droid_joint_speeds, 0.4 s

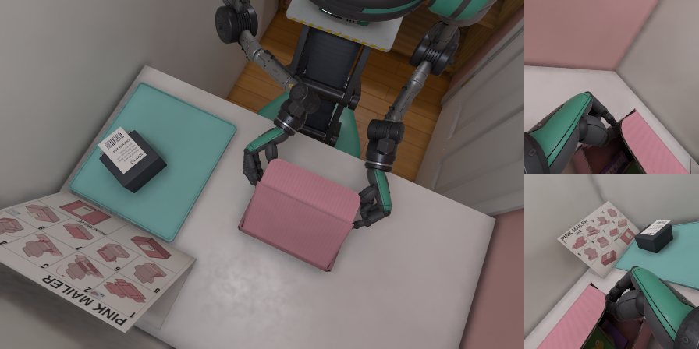R joints 17 13 -52 111 -42 -82 146, 501 -25 940, 82 38 -43, 37 -92 -10, 1, tips 15 38 125, 17 54 126, 5 54 125, -12 49 121, -28 49 110. L joints -10 8 -9 124 -25 -49 110, 508 200 938, 80 -43 -43, -43 -90 9, 0, tips 15 -38 125, 17 -52 125, 7 -45 63, -10 -43 56, -22 -41 51. Torso joints 304. Base. Camera 685 61 1696, -26 -12 -96, -39 92 -1

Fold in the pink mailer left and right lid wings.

[-0.12, 0.09, 0.01, 0.03, -0.08, 0.21, 0.11, 1.00, 0.000, 0.000, 0.000, 0.000, 0.000, 0.000, 0.000, 0.000, 0.000, 0.000, 0.000, 0.000, 0.000, 0.000, 0.000, -0.11, 0.10, 0.03, -0.05, 0.07, 0.28, 0.08, 1.00, 0.002, -0.003, 0.000, 0.000, 0.000, 0.000, 0.000, 0.000, 0.000, 0.000, 0.000, 0.000, 0.000, 0.000, 0.000, -0.001, 0.000, 0.000, 0.000]
